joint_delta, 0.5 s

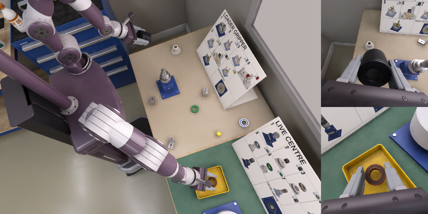R joints 62 40 62 69 152 35 6, 332 -576 44, 53 -43 -73, -63 -77 0, 46. L joints -3 -4 34 137 -1 -28 168, 403 168 274, 66 -4 -75, -22 -96 -14, 58. Torso joints 834. Base. Camera 242 -560 1085, 6 39 -92, 87 -48 -15

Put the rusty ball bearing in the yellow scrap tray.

R501546501464512513489515 L499499499501503501498490 B500500500
